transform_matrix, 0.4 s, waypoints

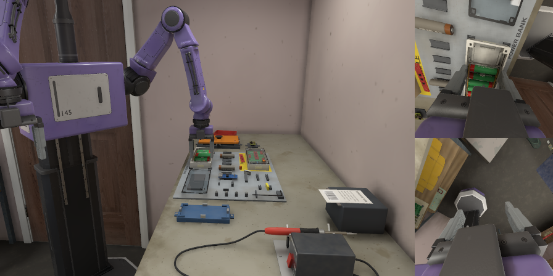R 415 -280 229, 0 0 -100, 0 -100 0, 94. L 309 392 45, 0 0 -100, -77 -64 0, 73. Base. Camera 1125 -410 439, -67 69 -27, 72 70 -1
right matrix: 1.000 0.000 0.000 0.415 0.000 -1.000 0.000 -0.280 0.000 0.000 -1.000 0.229; gripper: 0.094
left matrix: 0.638 -0.770 0.002 0.309 -0.770 -0.638 0.002 0.392 0.000 -0.002 -1.000 0.045; gripper: 0.073
base: 0.000 0.000 0.000

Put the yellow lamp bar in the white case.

left matrix: 0.567 -0.824 0.001 0.329 -0.824 -0.567 0.001 0.391 0.000 -0.002 -1.000 0.070; gripper: 0.070
